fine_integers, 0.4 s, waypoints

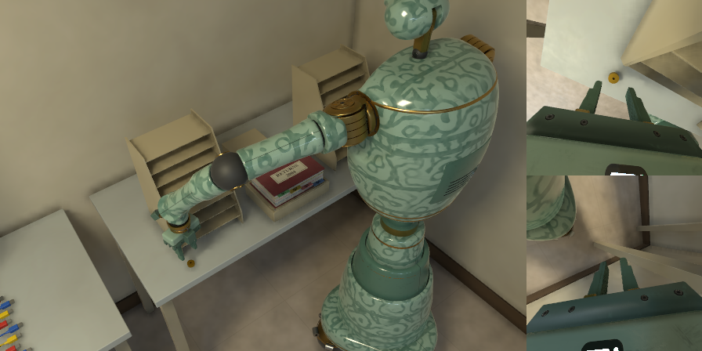R 134 -280 592, 52 1 -85, 85 1 52, 22. L 290 644 854, 0 -1 -100, 26 -97 1, 44. Base. Camera -648 926 2041, 62 -38 -69, -58 -82 -6
13397,-28042,59156,18999,19265,5483,2185,28976,64368,85442,31074,4122,-36,4387,0,0,0

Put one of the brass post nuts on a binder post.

13396,-28049,59150,19000,19267,5481,2185,28646,64623,79494,31076,4119,-50,4387,-6,12,4
